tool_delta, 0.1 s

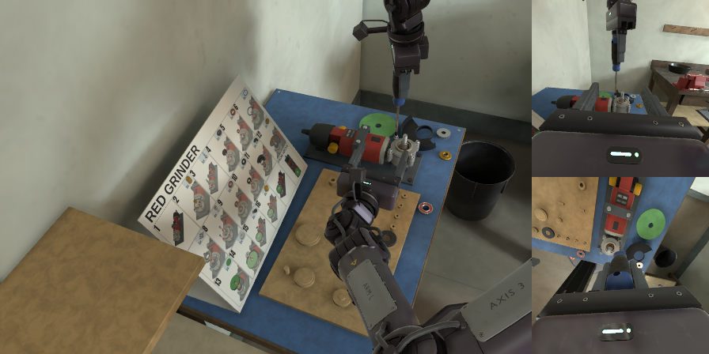R 220 674 818, 6 100 -1, 8 0 100, 33. L 154 706 658, 43 -1 90, 90 0 -43, 75. Base. Camera 898, -9 75 66, 99 12 0

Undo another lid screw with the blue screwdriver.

R500500504497501441468 L500500500
